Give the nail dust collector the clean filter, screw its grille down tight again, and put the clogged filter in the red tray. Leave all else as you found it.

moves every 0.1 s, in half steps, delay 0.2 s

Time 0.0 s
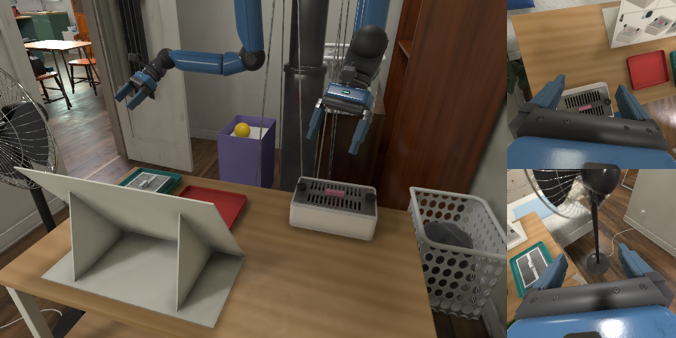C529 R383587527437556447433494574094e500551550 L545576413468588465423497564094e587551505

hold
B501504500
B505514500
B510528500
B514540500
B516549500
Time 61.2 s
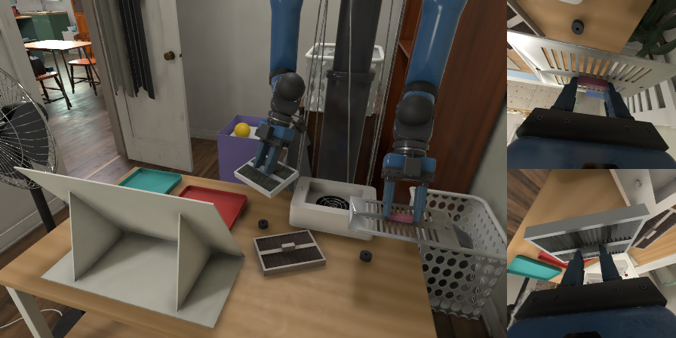C529 R513607440471591470572500430031e526567536 L579604383483581443596500472049e627568486

R606496473493468500500
R606506473492466503500
R600514474492468503500
R592518477492472503500
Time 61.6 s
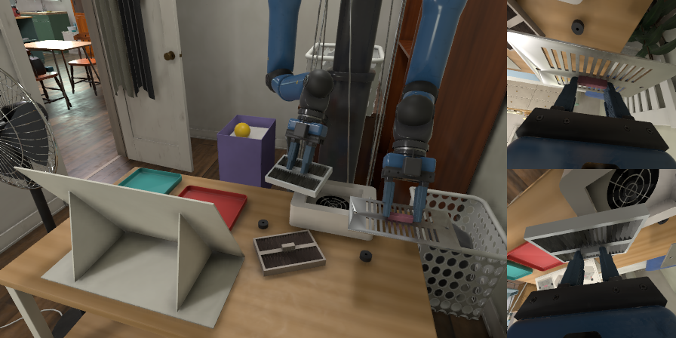C529 R536605434479589460587498450031e524567532 L579604383483581444596500472049e627568486

R577518479492476503500
R552512485494482502500
R531508492497490499500
hold
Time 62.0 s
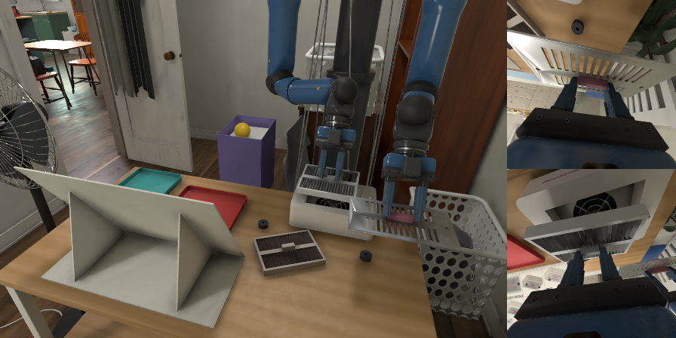C529 R554609430485586452595498468031e525568527 L579604383483581444596500472049e627568486

hold
hold
R500504500497500499500
R500508500496500498500
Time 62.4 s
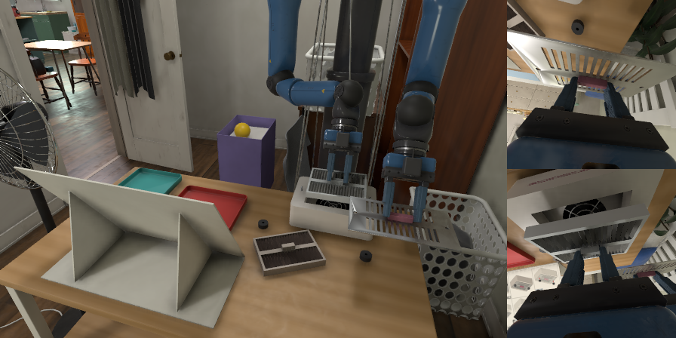C529 R557609429487586451596498471031e525568527 L579604383483581443596500472049e627568486

R501514502498500497500
R499518503
R498518501499500498500
R498514501
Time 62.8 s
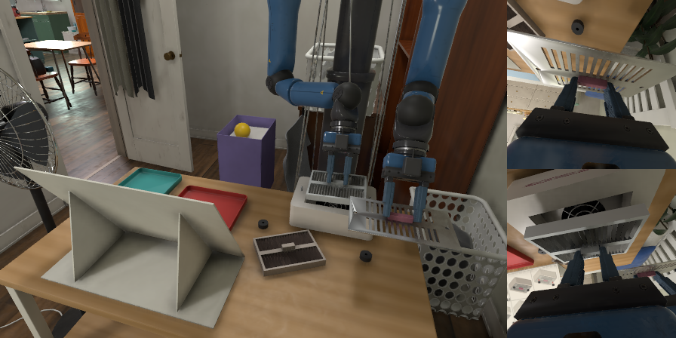C529 R557612429489585449596495471031e524568528 L579604383483581444596500472049e627568486

R498510501
R497506499
R497506499500500504500
R499510498498500508500
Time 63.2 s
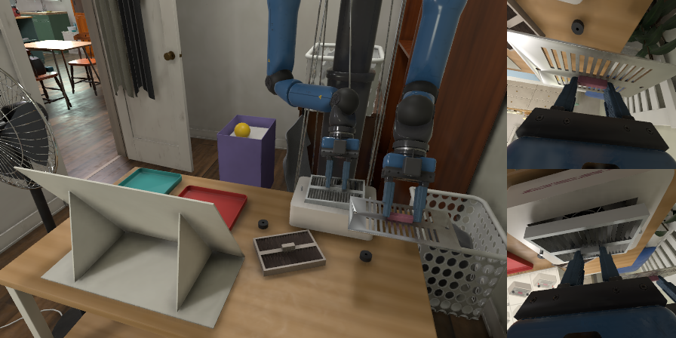C529 R557615429489585449596495471031e524568529 L579604383483581444596500472049e627568486

R502510499494500509500
R503510501491500508500
R501514502488500508500
R502520503487500506500
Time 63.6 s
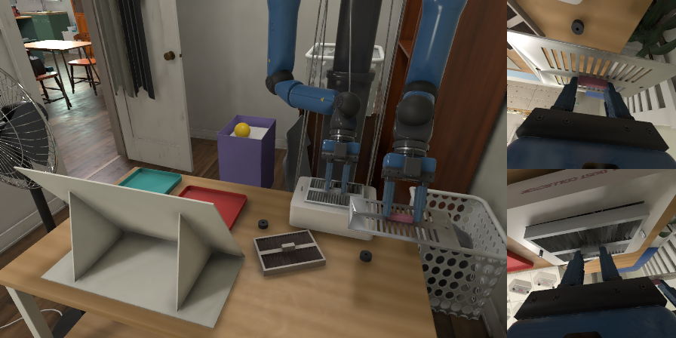C529 R556617429485584447596499471031e524568528 L579604383483581443596500472049e627568486

R501522502
R501522502
R499518503
R501510502
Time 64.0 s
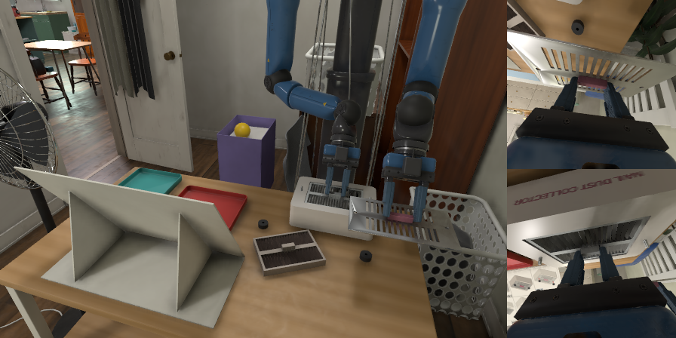C529 R557622429482579441596500471031e523568530 L579604383483581444596500472049e627568486

R500504500
hold
hold
hold
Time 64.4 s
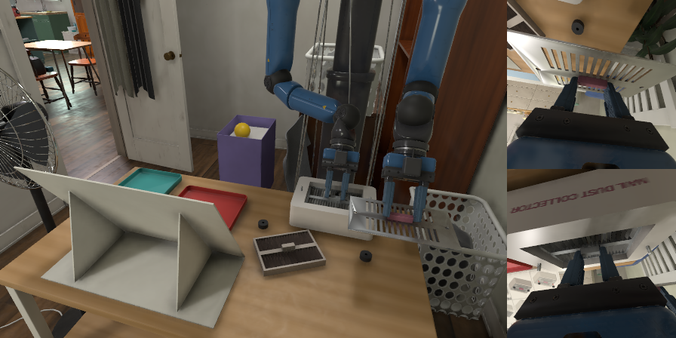C529 R557623429482579441596500471031e523568530 L579604383483581443596500472049e627568486

R500500500500500500500
hold
hold
hold
R500500500500500500513
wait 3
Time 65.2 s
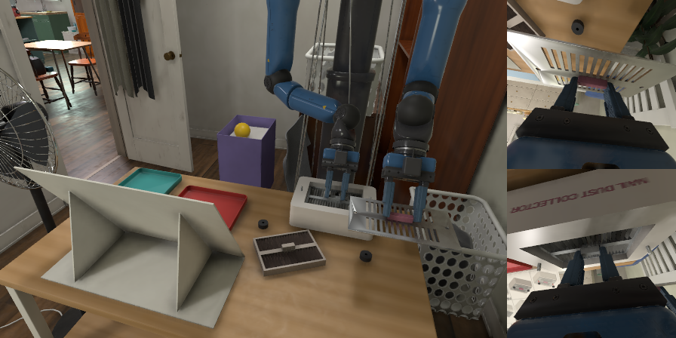C529 R557623429482579441596500471033e523568530 L579604383483581443596500472049e627568486

hold
hold
R500496500
R501490502
R498480501
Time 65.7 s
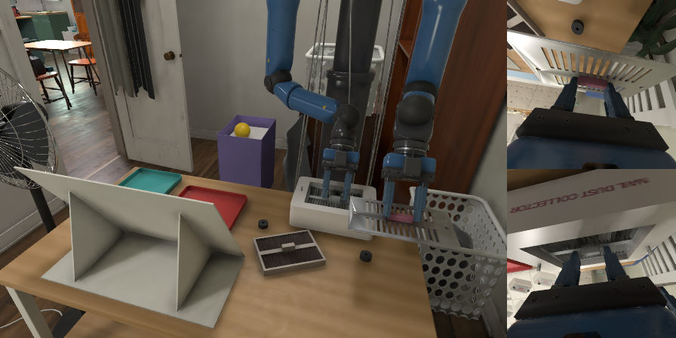C529 R557623429482579441596500471044e523568530 L579604383483581443596500472049e627568486

R496462500502500499500
R487454494506500498500
R470462486511500498500
R450476477516500495500 L499500506
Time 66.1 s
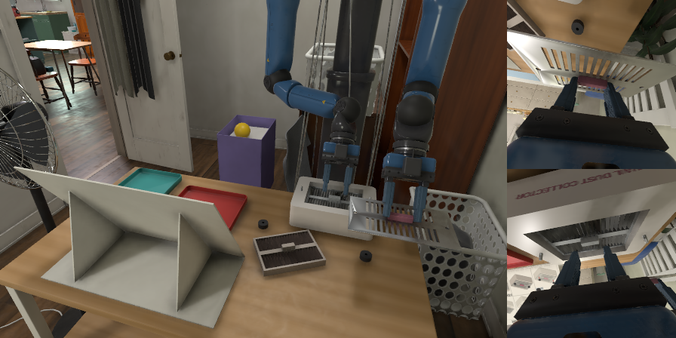C529 R556617429483579442596500471044e522568530 L579604383483581443596500472049e627568486

R430492469522500493500 L492502517
R416502461526500493500 L482504535
R411506462528502492500 L471508559
R412506463528502492500 L462512579
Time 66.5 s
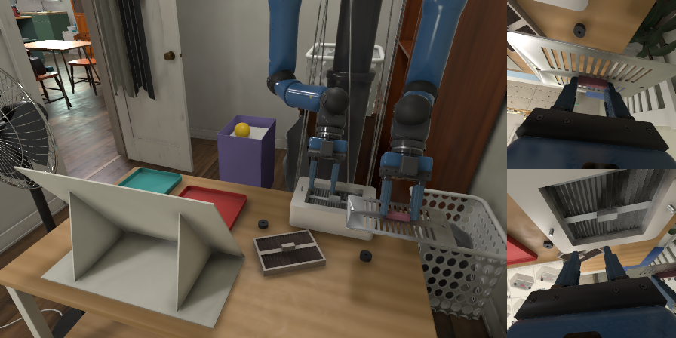C529 R541613422487589456596500472044e527568525 L577605387483581443596500472049e628568489

R416510468528500492500 L457516589
R419522478528500492500 L454516596
R427540494529500493500 L453516597
R439556508529500493500 L455516593
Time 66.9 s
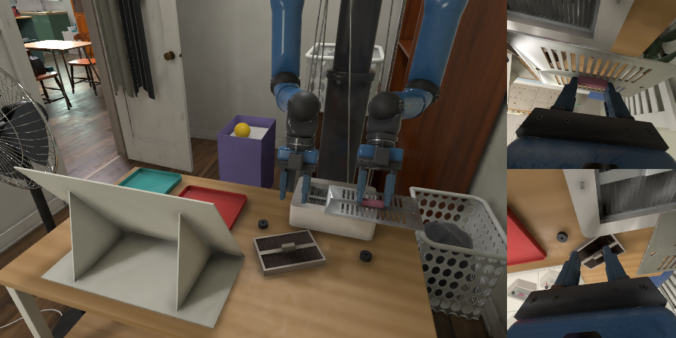C529 R522617415494597476596499471044e527567509 L568608406483581443596500472049e634568496

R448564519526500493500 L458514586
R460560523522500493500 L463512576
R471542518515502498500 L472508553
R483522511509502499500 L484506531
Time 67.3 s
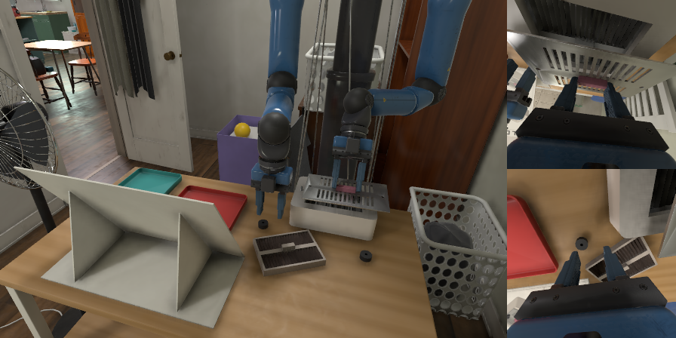C529 R510630418499600496596499472044e523564499 L559611425483580443596500472049e639567497

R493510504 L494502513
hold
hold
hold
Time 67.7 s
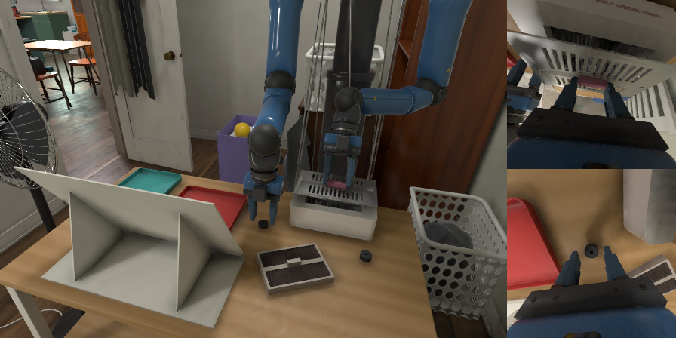C529 R508633419500600500596500471044e522564497 L557612429483581443596500472049e639567497

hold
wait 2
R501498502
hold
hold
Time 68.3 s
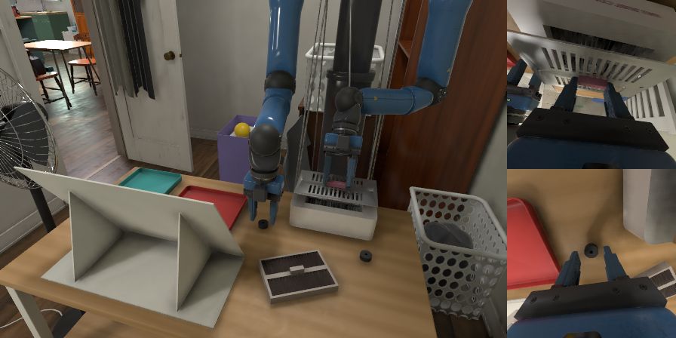C529 R508633419500600500596500471044e522564498 L557612429483581443596500472049e639567497

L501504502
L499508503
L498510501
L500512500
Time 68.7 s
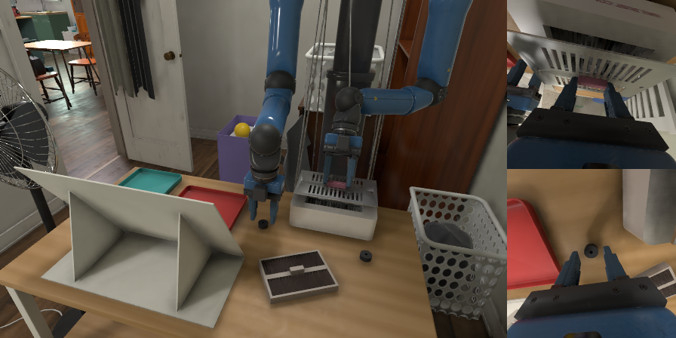C529 R508633419500600500596500471044e522564498 L557613429483581443596500472049e639567497

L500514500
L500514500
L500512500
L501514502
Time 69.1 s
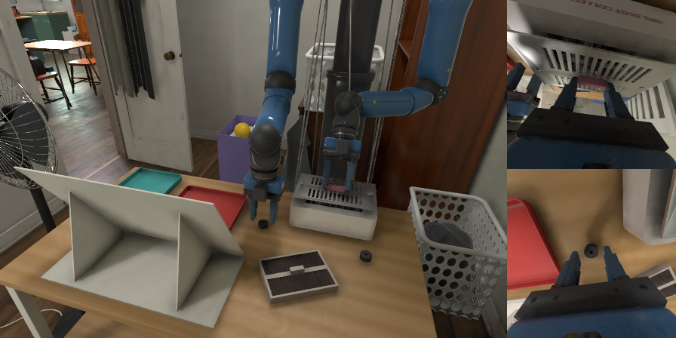C529 R508633419500600500596500471044e522564498 L557616429483581443596500472049e639567497

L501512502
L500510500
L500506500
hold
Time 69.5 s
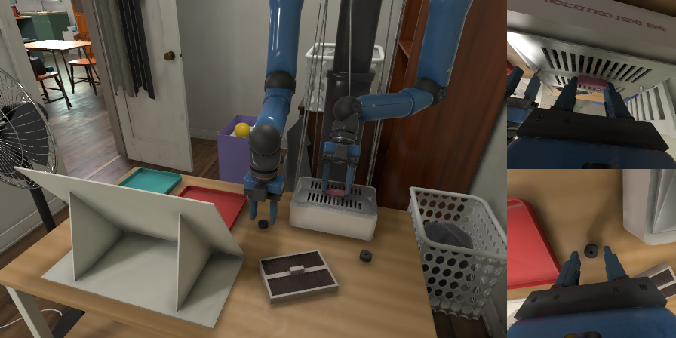C529 R508633419500600500596500471044e522564498 L557619429483581443596500472049e639567497

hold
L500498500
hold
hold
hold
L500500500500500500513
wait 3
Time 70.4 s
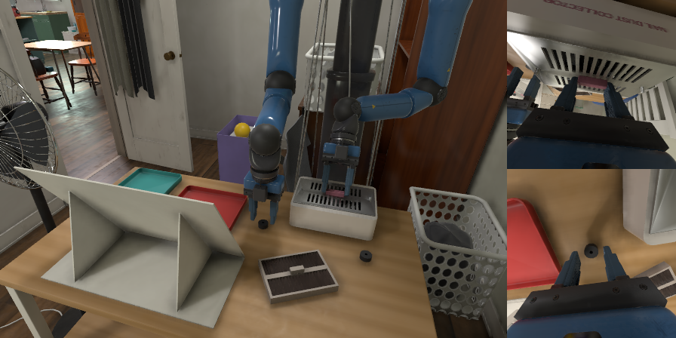C529 R508633419500600500596500471044e522564498 L557619429483581443596500472049e639567497

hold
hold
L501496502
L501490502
